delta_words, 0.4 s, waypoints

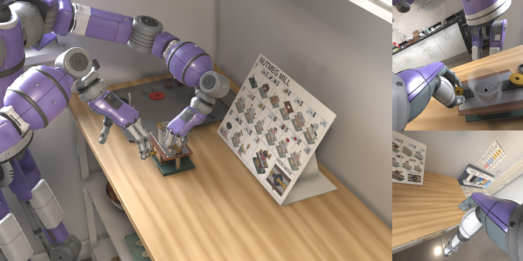R -169 805 1207, 0 100 0, 93 0 -36, 96, tips 15 -12 123, 21 106 124, 4 106 125, -13 107 122. L -58 1030 1534, -10 99 11, 77 0 63, 20, tips 17 -30 124, 24 -64 125, 6 -65 125, -10 -40 60. Base. Camera 1120, 0 54 84, 100 0 0

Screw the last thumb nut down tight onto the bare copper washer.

R right 0 tipaway 0 L left 1 cw 52 close 15t499490497i500504499m500506498r500498497 B500500500
